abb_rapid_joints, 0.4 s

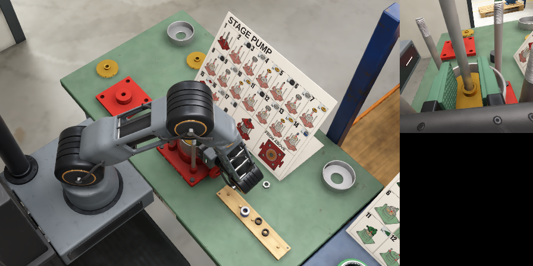R joints 38 48 113 53 101 15, 375 -61 137, 0 100 -1, 100 0 0, 29. Torso joints 498. Base. Camera -99 -590 1254, 36 39 -85, 76 -65 2
MoveAbsJ [38.3,47.9,112.7,53.1,101.3,15.1], vmax, fine, tool0;
g_MoveTo 29.1;
Set_torso [497.6];
Set_base [0.0,0.0,0.0];

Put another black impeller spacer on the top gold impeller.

MoveAbsJ [42.5,36.3,110.9,48.6,103.7,23.8], vmax, fine, tool0;
g_MoveTo 32.1;
